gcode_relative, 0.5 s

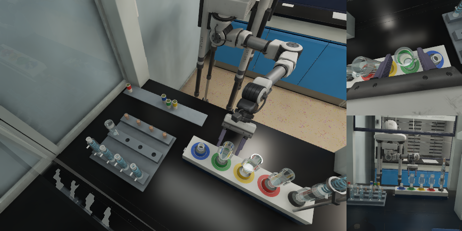R 834 280 234, 71 0 -71, 0 -100 0, 62. Base. Camera 1170 265 862, -47 -32 -82, -51 86 -4

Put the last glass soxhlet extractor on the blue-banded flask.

G91 G1 X-28.1 Y-4.9 Z29.2
